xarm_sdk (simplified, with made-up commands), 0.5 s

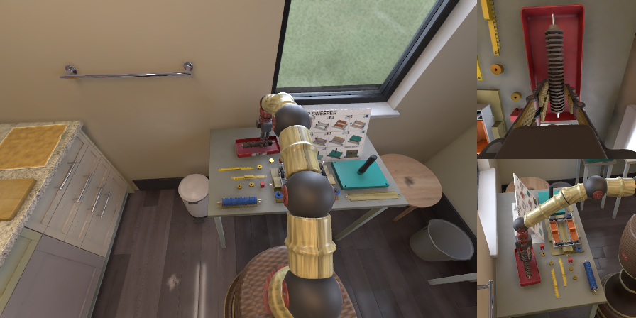R 787 -186 58, 0 0 -100, 99 -13 0, 34. Base. Camera 54 168 951, 58 -16 -80, -27 -96 0
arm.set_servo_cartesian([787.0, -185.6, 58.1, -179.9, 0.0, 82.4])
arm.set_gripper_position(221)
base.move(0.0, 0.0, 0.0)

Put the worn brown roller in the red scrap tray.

arm.set_servo_cartesian([786.7, -185.6, 46.8, -180.2, 0.1, 82.4])
arm.set_gripper_position(161)
